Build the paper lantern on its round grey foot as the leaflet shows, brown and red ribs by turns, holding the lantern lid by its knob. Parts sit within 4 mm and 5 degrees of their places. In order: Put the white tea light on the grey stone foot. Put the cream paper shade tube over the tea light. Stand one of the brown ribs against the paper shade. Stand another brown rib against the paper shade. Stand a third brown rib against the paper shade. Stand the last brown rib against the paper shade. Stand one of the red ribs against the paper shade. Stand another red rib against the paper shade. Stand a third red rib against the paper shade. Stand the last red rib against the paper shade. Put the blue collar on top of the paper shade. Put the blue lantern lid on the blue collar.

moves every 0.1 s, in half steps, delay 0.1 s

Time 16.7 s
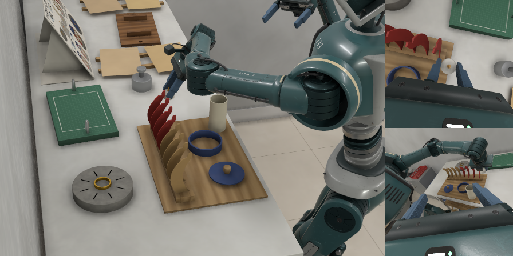C534 R571700689441534427428518567110e640746715 L483751668452587487473500596035e512697601

L391502464501514502500
L407508427501514502500
L429512402501514502500
L450512389500514500500
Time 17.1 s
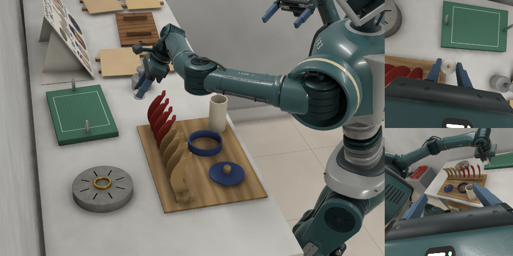C534 R571700689441534427428518567110e640746715 L460751661451587491483500599035e509696595

L465512382500512500500
L475514380500510500500
L478514379499510498500
L478514379499512498500e507494384
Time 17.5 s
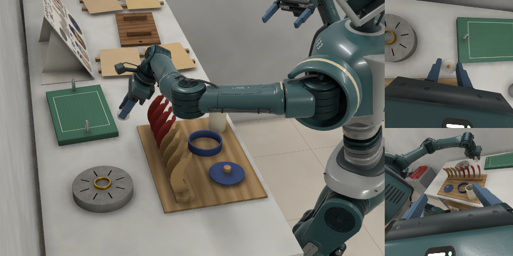C534 R571700689441534427428518567110e640746715 L451753636449586497492499600035e503696567

L479514381499512498500e515488389
L479514381500512500500
L480514382500510500500
L480516382499510498500
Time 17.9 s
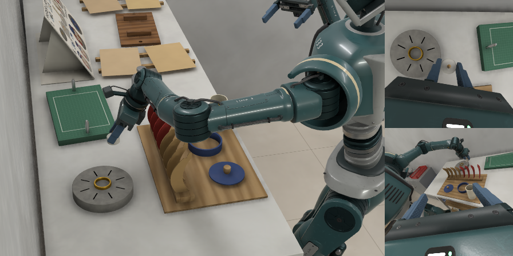C534 R571700689441534427428518567110e640746715 L447756609450586501502500600035e506695542

L481520391499510498500
L487534425500508500500
R500500500 L492546460
L496542485
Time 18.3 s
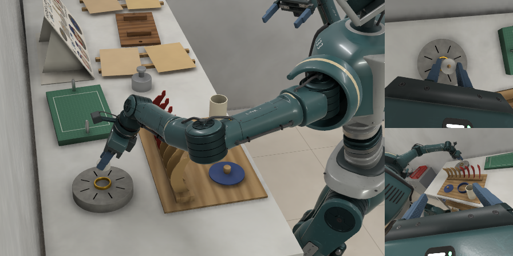C534 R571699689441534427428518567110e640746715 L443762586450587505509500600035e514695526

L500530496500500500500
L503514501
L501504502
hold
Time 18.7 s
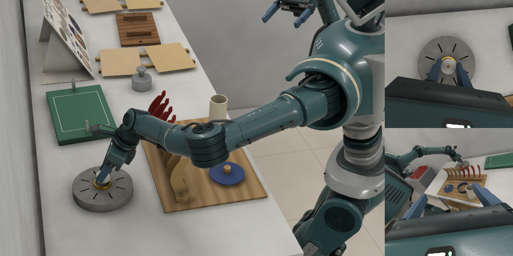C534 R571700689441534427428518567110e640746715 L442768584450587505510500600035e514698525

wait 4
L498500501
L496504500501500502500
L496508500
L498510501
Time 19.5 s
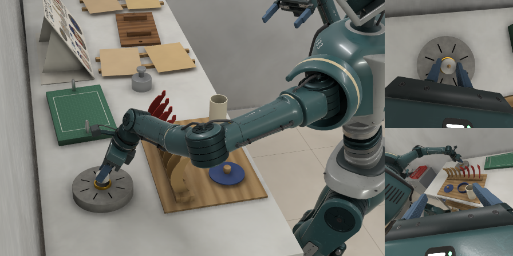C534 R571700689441534427428518567110e640746715 L442769584450586505510500600035e514698526

L500512500
L500512500
L500510500
L500508500
